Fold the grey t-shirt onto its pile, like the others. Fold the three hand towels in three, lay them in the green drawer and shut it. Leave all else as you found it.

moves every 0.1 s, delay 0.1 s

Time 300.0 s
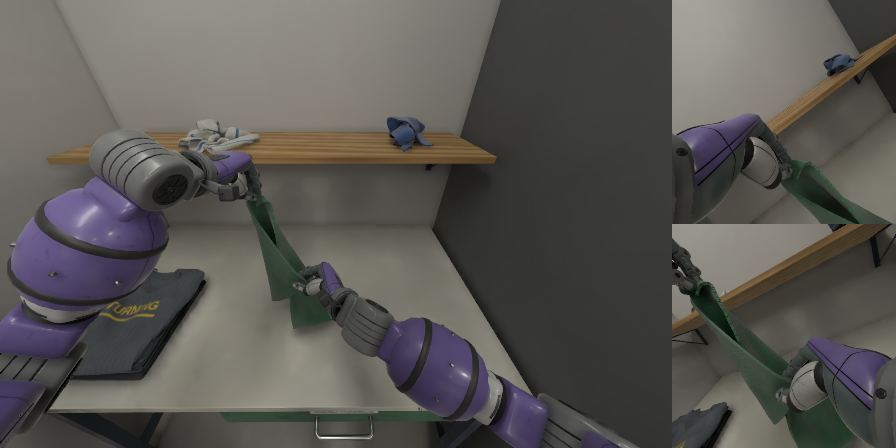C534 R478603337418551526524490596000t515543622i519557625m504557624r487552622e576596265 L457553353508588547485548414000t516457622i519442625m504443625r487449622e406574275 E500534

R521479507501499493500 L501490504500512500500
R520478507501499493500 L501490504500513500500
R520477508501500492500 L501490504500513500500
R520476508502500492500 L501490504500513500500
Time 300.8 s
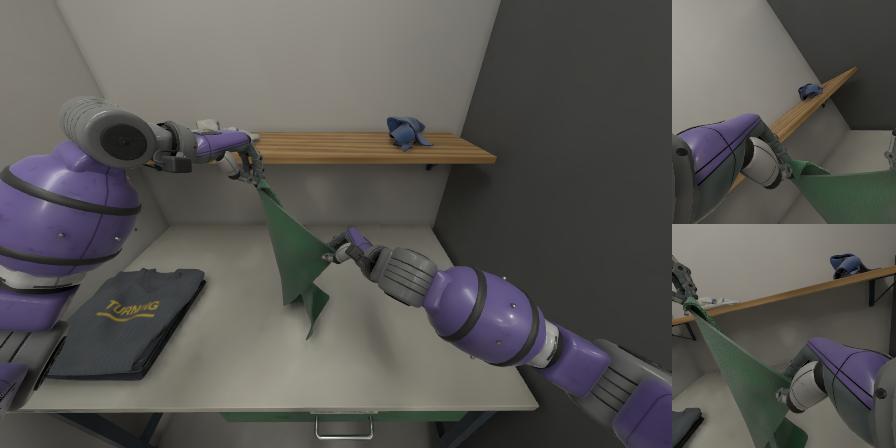C534 R496586343430566527520481596000t515543622i519557625m504557625r487552622e590579274 L459545356524588541456548424000t516457622i519442625m504443625r487449622e404567277 E500534

R517476508502500492500 L501492505500511500500
R517475508503500491500 L502491504500511500500
R516476509503499491500 L502492504500511500500
R516475509503499492500 L502492504500511500500
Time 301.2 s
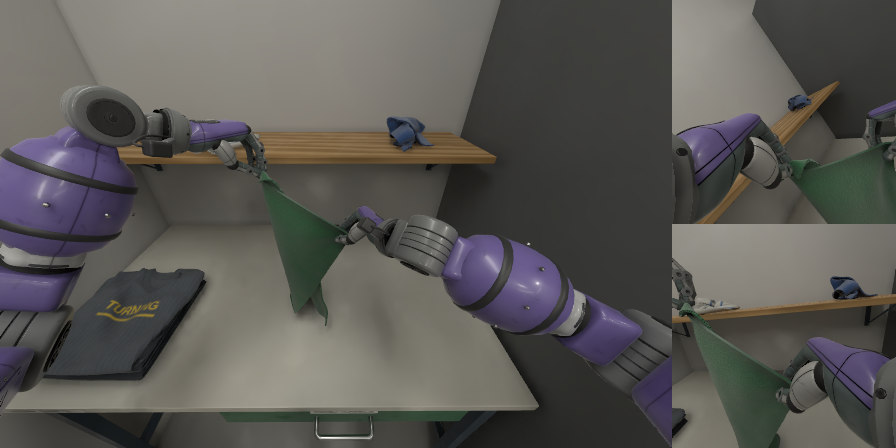C534 R503576347438573529517476596000t515543622i519557625m504557625r487552622e595570278 L460541358531588537444548432000t516457622i519442625m504443625r487449622e405564280 E500534

R516475509503500492500 L502493505500511500500
R515474509503500491500 L502493505500512500500
R513475509503499491500 L501493504500511500500
R511474509503499491500 L501493504500511500500
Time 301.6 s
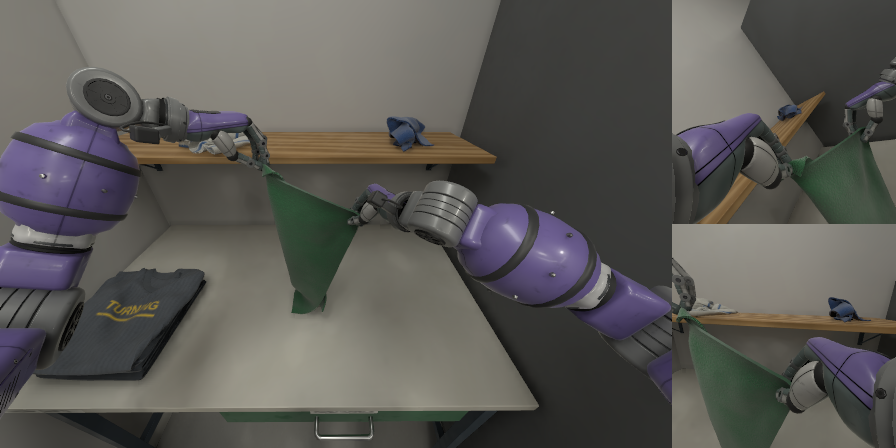C534 R510566351447578532513470595000t515543622i519557625m504557625r487552622e597562280 L461538359536588531434548442000t516457622i519442625m504443625r487449622e408560284 E500534

R510475509503500492500e501479507 L501494504500511500500
R509475509503500492500t503524488 L501495504500511500500
R508475508502500493500 L501495503500511500500
R507476508502500493500 L501495503500511500500
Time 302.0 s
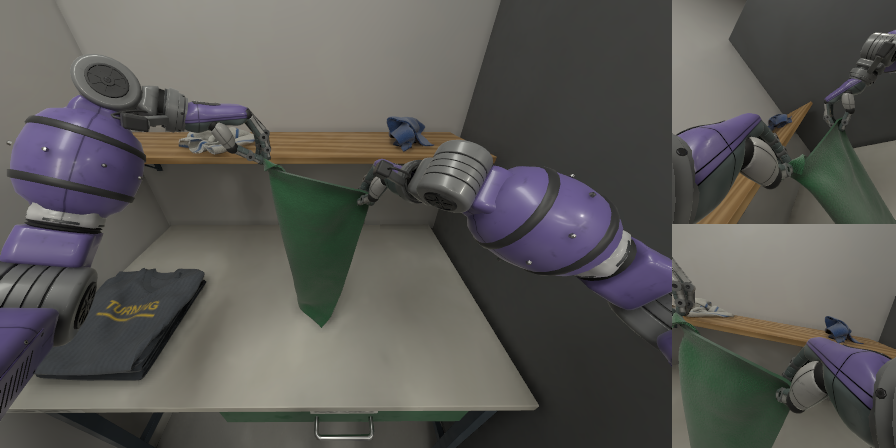C534 R515556355456583535508465593000t515543622i519557625m504557625r487552622e597553283 L462536361541588525425548454000t517457622i519442625m504443625r487449622e411556288 E500534

R507475509503500494500 L501495503500511500500
R507475509503500494500 L501496504500511500500
R506475508503500493500 L501496503500511500500
R505475508503500493500 L501496503500511500500
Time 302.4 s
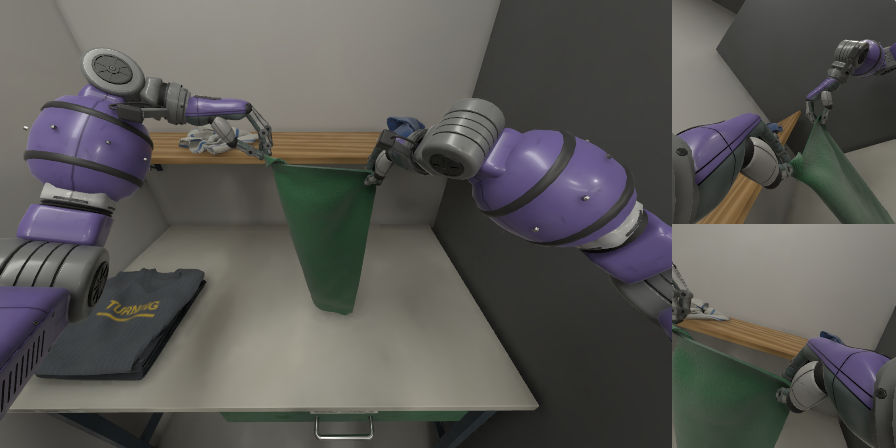C534 R518546358464585538505461592000t515543622i519557625m504557625r487552622e596547286 L462534362545588518419548466000t517457622i519442625m504443625r487449622e415551292 E500534

R504475509502500493500 L500496503500511501500
R503476509502500494500 L500497503500511501500
R503477508503500494500e495482505 L500498503500510500500
R502485505 L500499502500506500500
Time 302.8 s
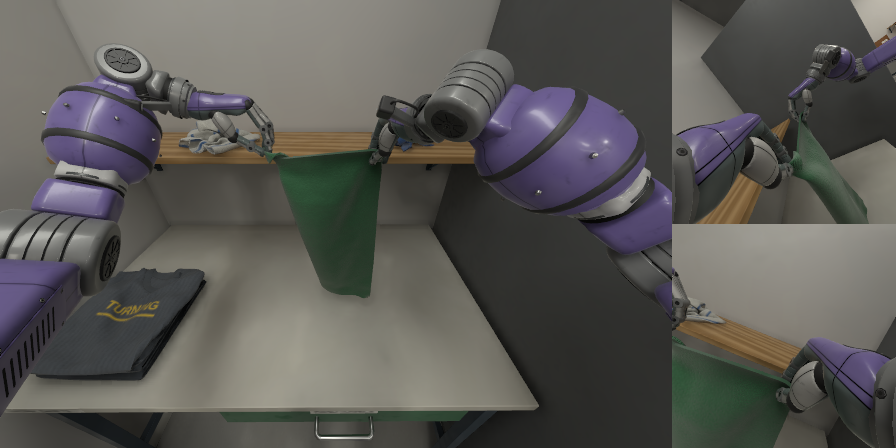C534 R520536362472587540501458591000t515543622i519557625m504557625r487552622e593540289 L463533363547588511415548480000t517457622i519442625m504443625r487449622e420543296 E500534

hold
hold
hold
hold
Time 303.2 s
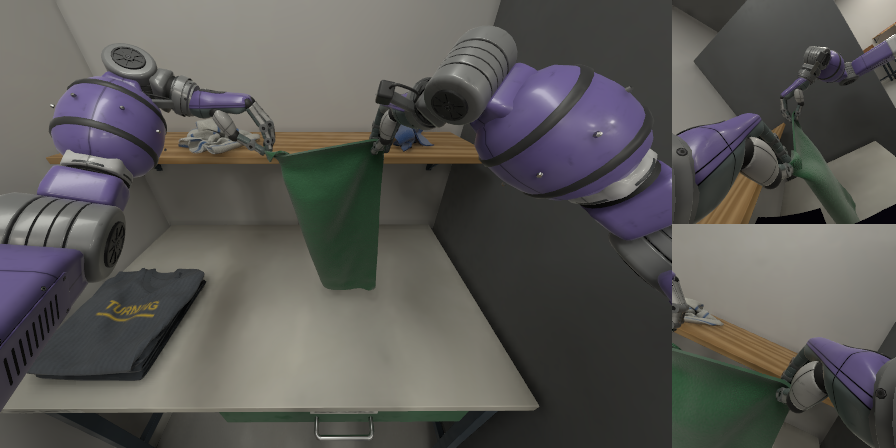C534 R520532363475587542499457590000t515543622i519557625m504557625r487552622e592537290 L463532363547588508414548484000t517457622i519442625m504443625r487449622e422540297 E500534

hold
hold
hold
hold
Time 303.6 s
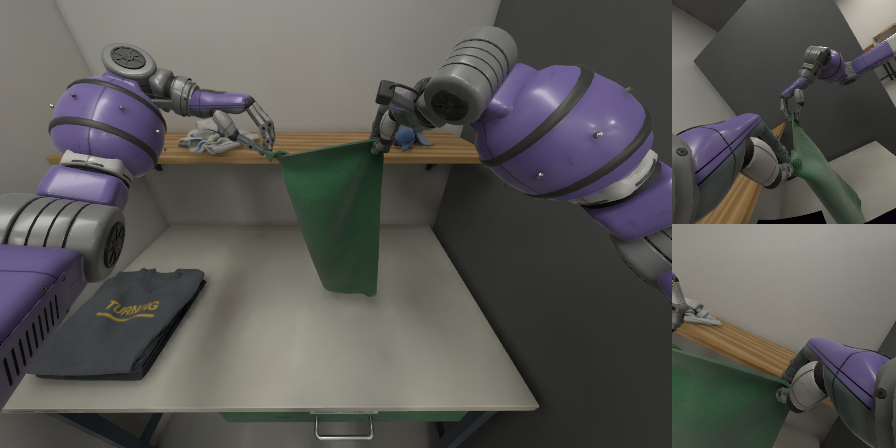C534 R520532363475587542499456590000t515543622i519557625m504557625r487552622e592537290 L463532363547588508414548484000t517457622i519442625m504443625r487449622e422540297 E500534

hold
hold
hold
hold
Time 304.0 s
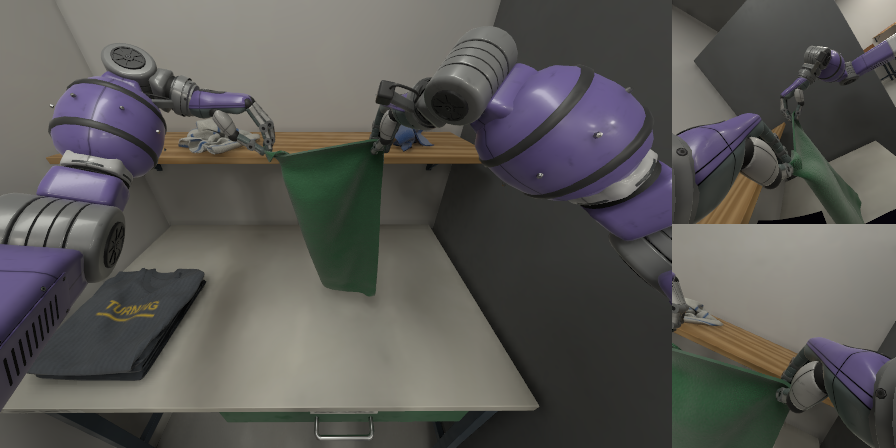C534 R520532363475587542499456590000t515543622i519557625m504557625r487552622e592537290 L463532363547588508414548484000t517457622i519442625m504443625r487449622e422540297 E500534

hold
hold
hold
hold
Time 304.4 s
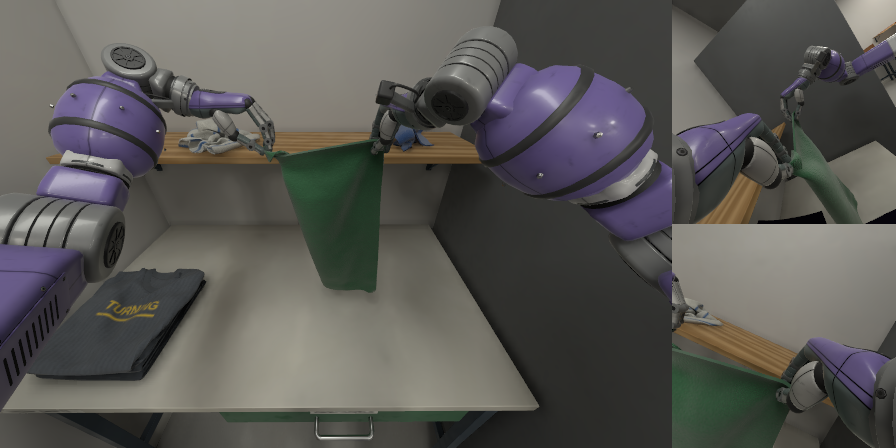C534 R520532363475587542499456590000t515543622i519557625m504557625r487552622e592537290 L463532363547588508414548484000t517457622i519442625m504443625r487449622e422540297 E500534

hold
hold
hold
hold
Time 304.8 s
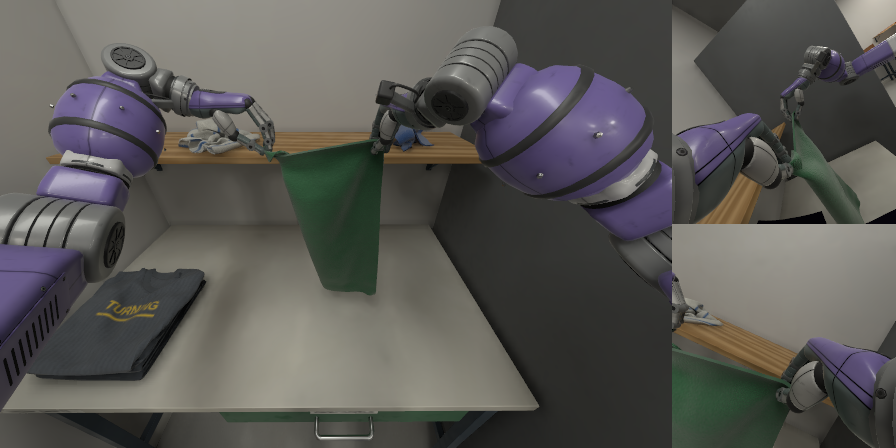C534 R520532363475587542499456590000t515543622i519557625m504557625r487552622e592537290 L463532363547588508414548484000t517457622i519442625m504443625r487449622e422540297 E500534

hold
hold
hold
hold
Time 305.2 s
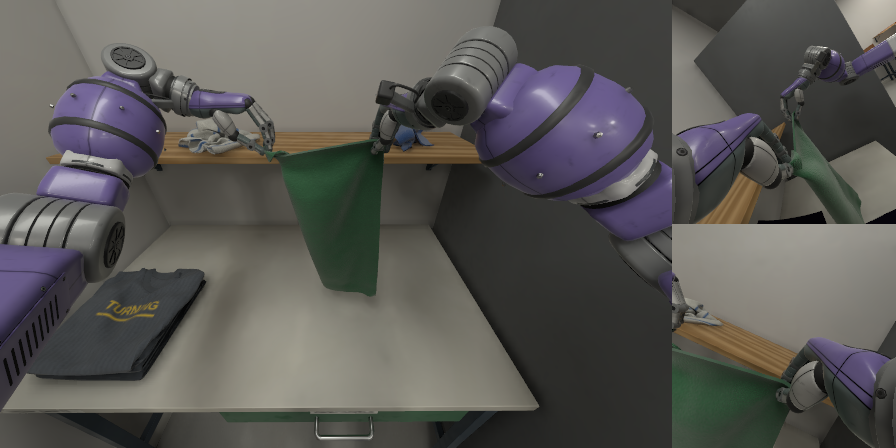C534 R520532363475587542499456590000t515543622i519557625m504557625r487552622e592537290 L463532363547588508414548484000t517457622i519442625m504443625r487449622e422540297 E500534

hold
hold
hold
hold
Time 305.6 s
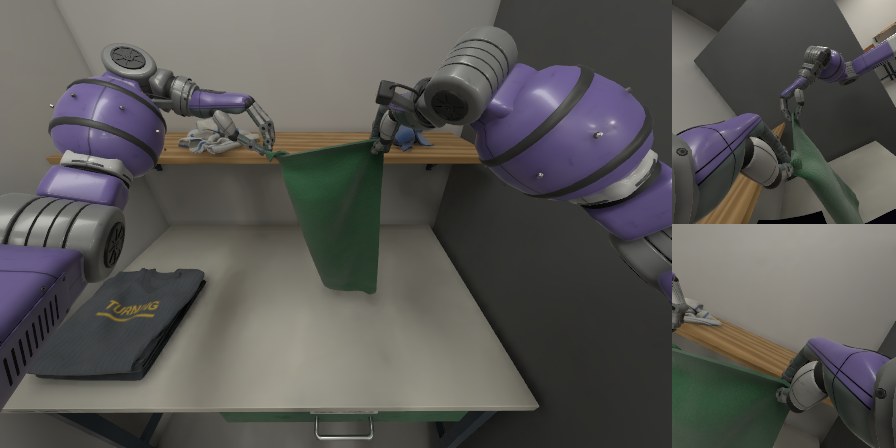C534 R520532363475587542499456590000t515543622i519557625m504557625r487552622e592537290 L463532363547588508414548484000t517457622i519442625m504443625r487449622e422540297 E500534

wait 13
L499500500501495497500
L499500499501489495500
L499501498501485493500
L499500498501484492500
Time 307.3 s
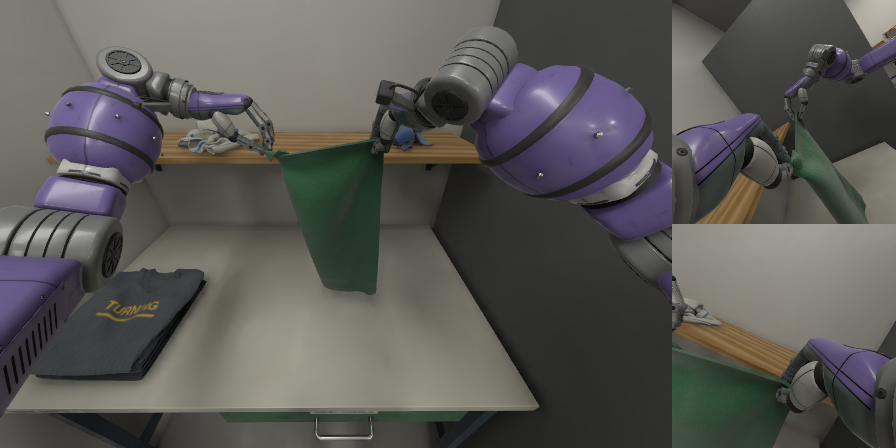C534 R520532363475587542499456590000t515543622i519557625m504557625r487552622e592537289 L463532363549586513417551478000t517457622i519442625m504443625r487449622e420545295 E500534

L499501498500485492500
L499501498500485492500
L500501498501485492500
L500501499501485493500e488521484
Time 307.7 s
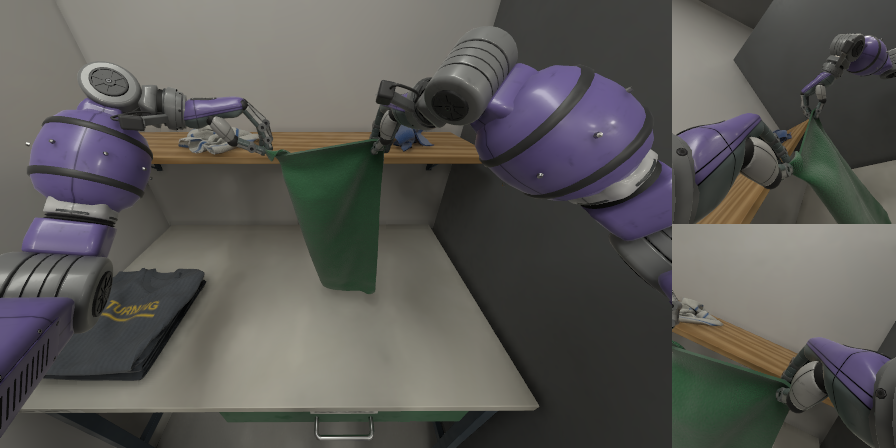C534 R520532363475587542499456590000t515543622i519557625m504557625r487552622e592537290 L463532363554581525429559461000t516457622i519442625m504443625r487449622e414556290 E500534

L500501499501486493500
L499500498501485493500
L500501498501485492500
L500500498500485492500
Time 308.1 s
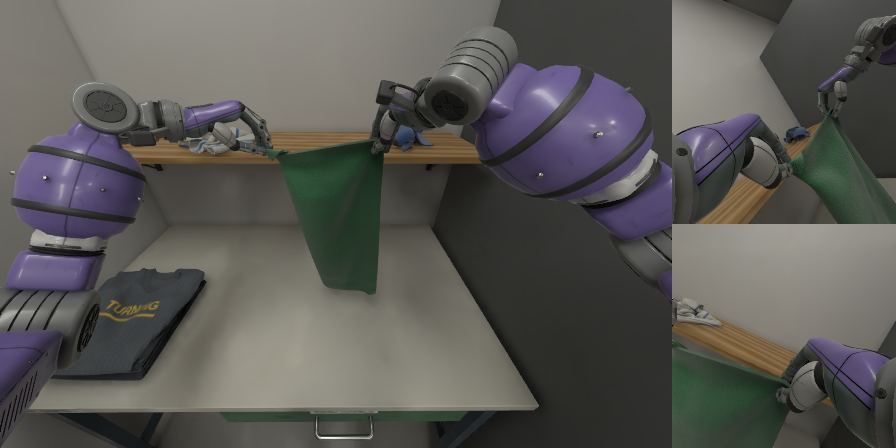C534 R520532363475587542499456590000t515543622i519557625m504557625r487552622e592537290 L463533363555575537445566449000t516457622i519442625m504443625r487449622e410565284 E500534

L500501499497486492500
L500500500494487492500
L500500500491488492500
L500500500490488492500
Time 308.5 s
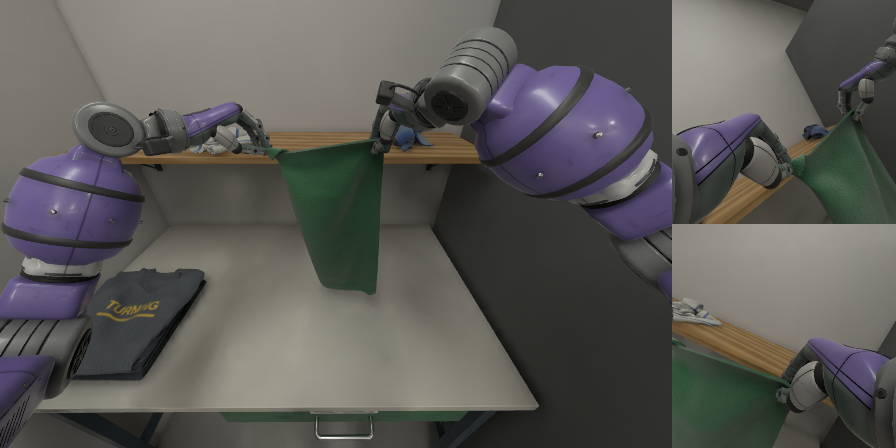C534 R520532363475587542499456590000t515543622i519557625m504557625r487552622e592537290 L463532363555570546465569437000t516457622i519442625m504443626r487449622e408570280 E500534

L499500500490487492500
L500500500491488492500
L500500500491488492500
L500500500490488492500
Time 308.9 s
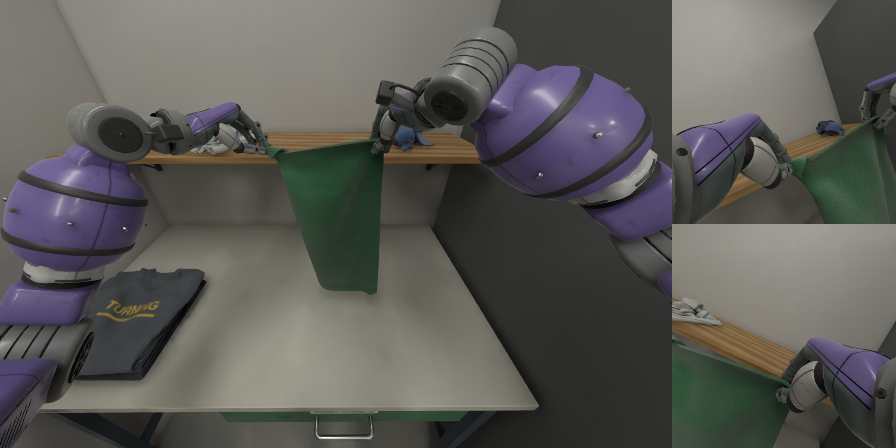C534 R520532363475587542499456590000t515543622i519557625m504557625r487552622e592537290 L463532363555570546484562423000t516457622i519442625m504443626r487449622e409571279 E500534

L500500500490488493500
L500500500490487493500
L500499500491487493500
L500499500491488492500
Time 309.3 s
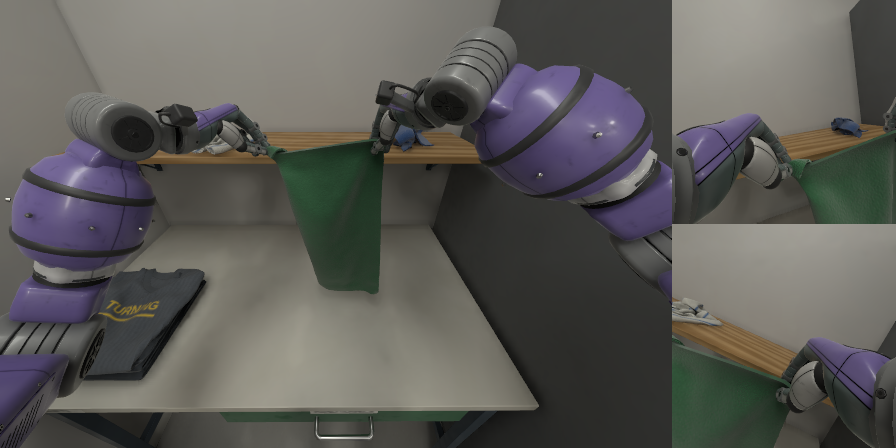C534 R520532363475587542499456590000t515543622i519557625m504557625r487552622e592537290 L463533363555570545505552414000t516457622i519442625m504443626r487449622e411571281 E500534

L500500500490488492500
L500500500490488492500
L500499500490487492500
L500500500490487493500
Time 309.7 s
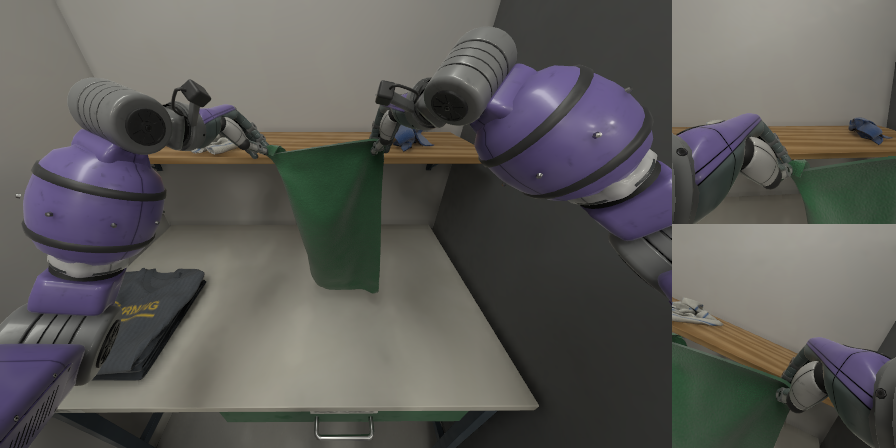C534 R520532363475587542499456590000t515543622i519557625m504557625r487552622e592537290 L463532363555570545525538411000t516457622i519442625m504443626r487449622e415570284 E500534

L500500499490487493500
L499500500491488493500
L500500500491488492500
L500500500490488492500
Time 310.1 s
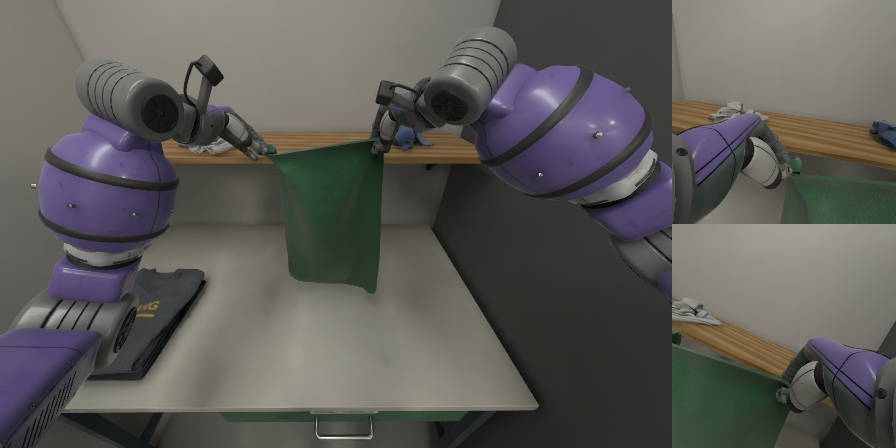C534 R520532363475587542499456590000t515543622i519557625m504557625r487552622e592537290 L463532363555570546544522413000t516457622i519442625m504443626r487449622e419568288 E500534

L500500500490488492500
L500499500490488493500
L500500500491488493500
L500500500491488493500
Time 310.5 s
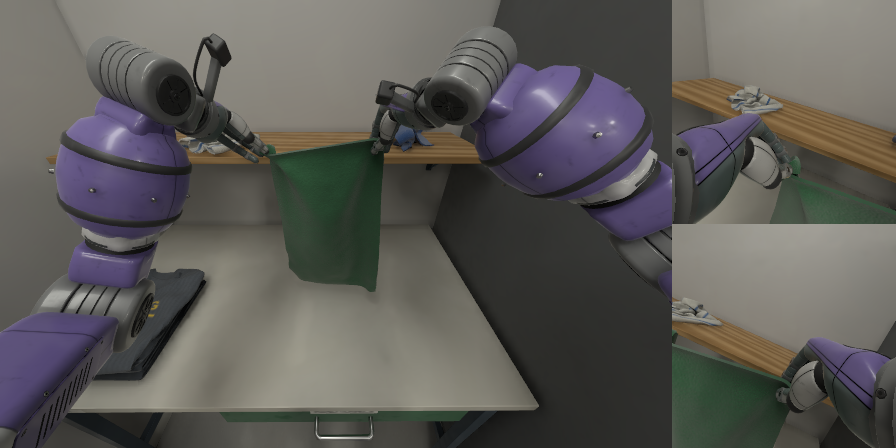C534 R520532363475587542499456590000t515543622i519557625m504557625r487552622e592537290 L463532363555570545560504420000t516457622i519442625m504443625r487449622e424564292 E500534

L500500500490488492500
L500499500490487492500
L501500500491487492500e508488507
L501500500491488492500e492480504
